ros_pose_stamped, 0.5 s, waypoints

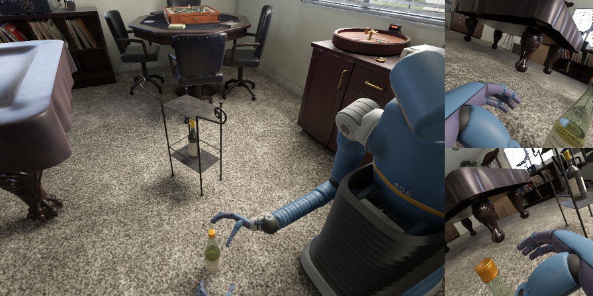R 627 -364 264, 95 6 -31, 10 -99 10, 116, tips 15 -27 138, 23 111 142, 6 111 142, -11 111 137. L 718 -193 167, -31 -86 -41, -92 39 -11, 116, tips 15 24 140, 23 -107 142, 6 -107 142, -10 -108 137. Camera 906 259 1270, -34 -73 -60, -91 42 0
right_pose: {position: {x: 0.6266, y: -0.3645, z: 0.2644}, orientation: {x: 0.805, y: 0.068, z: 0.589, w: 0.012}}
right_gripper: {position: 0.1162}
right_thumb: {thumb_x: 0.0151, thumb_y: -0.0271, thumb_z: 0.1382}
right_index: {index_x: 0.0233, index_y: 0.1109, index_z: 0.1420}
right_middle: {middle_x: 0.0061, middle_y: 0.1112, middle_z: 0.1418}
right_ring: {ring_x: -0.0108, ring_y: 0.1115, ring_z: 0.1371}
left_pose: {position: {x: 0.7183, y: -0.1925, z: 0.1673}, orientation: {x: 0.438, y: -0.716, z: 0.339, w: 0.426}}
left_gripper: {position: 0.1160}
left_thumb: {thumb_x: 0.0149, thumb_y: 0.0239, thumb_z: 0.1398}
left_index: {index_x: 0.0231, index_y: -0.1070, index_z: 0.1423}
left_middle: {middle_x: 0.0058, middle_y: -0.1071, middle_z: 0.1421}
left_ring: {ring_x: -0.0103, ring_y: -0.1078, ring_z: 0.1375}

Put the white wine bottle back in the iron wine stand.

right_pose: {position: {x: 0.6492, y: -0.3538, z: 0.1759}, orientation: {x: 0.849, y: 0.079, z: 0.523, w: 0.013}}
right_gripper: {position: 0.1145}
right_thumb: {thumb_x: 0.0151, thumb_y: -0.0216, thumb_z: 0.1407}
right_index: {index_x: 0.0233, index_y: 0.1046, index_z: 0.1419}
right_middle: {middle_x: 0.0061, middle_y: 0.1062, middle_z: 0.1418}
right_ring: {ring_x: -0.0108, ring_y: 0.1060, ring_z: 0.1371}
left_pose: {position: {x: 0.7183, y: -0.1926, z: 0.1672}, orientation: {x: 0.438, y: -0.716, z: 0.339, w: 0.426}}
left_gripper: {position: 0.1162}
left_thumb: {thumb_x: 0.0152, thumb_y: 0.0247, thumb_z: 0.1394}
left_index: {index_x: 0.0231, index_y: -0.1073, index_z: 0.1422}
left_middle: {middle_x: 0.0058, middle_y: -0.1077, middle_z: 0.1426}
left_ring: {ring_x: -0.0103, ring_y: -0.1083, ring_z: 0.1377}
